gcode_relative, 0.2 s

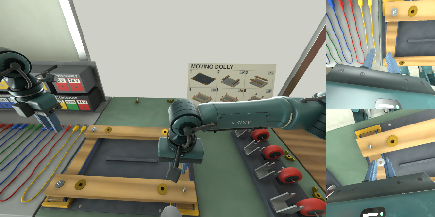R 337 -28 85, 1 0 -100, 0 100 0, 22. L 419 381 165, 0 0 -100, -25 -97 0, 34. Base. Camera 116 4 477, 80 4 -60, 5 -100 0

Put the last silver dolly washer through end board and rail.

T1 G91 G1 X-17.9 Y-11.6 Z0.2 A0.0 B0.0 C0.0 S0.3
